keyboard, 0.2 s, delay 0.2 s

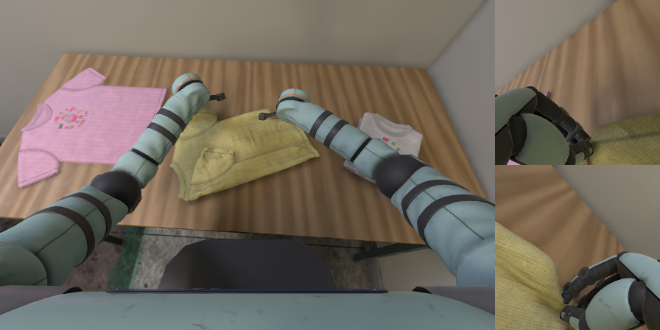R 117 598 508, 1 100 8, 11 -8 99, 0, tips 14 37 102, 24 44 104, 3 45 104. L -178 575 509, -2 100 2, 50 3 -87, 0, tips 13 -38 102, 15 -48 105, 3 -45 103. Base. Head 0 58. Camera 610, 0 88 47, 100 0 0

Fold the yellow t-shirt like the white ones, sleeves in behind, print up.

R> middle 1 -1 0
